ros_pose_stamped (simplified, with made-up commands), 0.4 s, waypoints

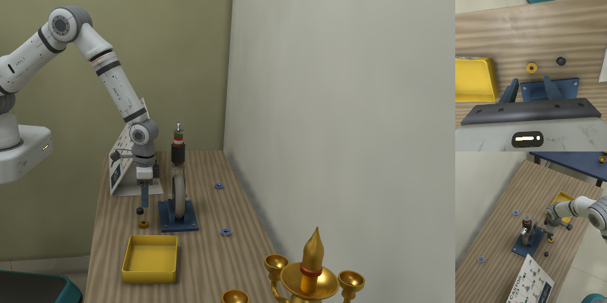R 588 -108 102, 0 0 -100, -25 97 0, 53. Camera 893 -1371 767, -4 93 -36, 100 7 6
pose: {position: {x: 0.5878, y: -0.1083, z: 0.1016}, orientation: {x: -0.125, y: 0.992, z: 0.002, w: 0.002}}
gripper: {position: 0.0530}

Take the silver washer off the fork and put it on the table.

pose: {position: {x: 0.6137, y: -0.1130, z: 0.2016}, orientation: {x: 0.091, y: 0.992, z: 0.048, w: -0.080}}
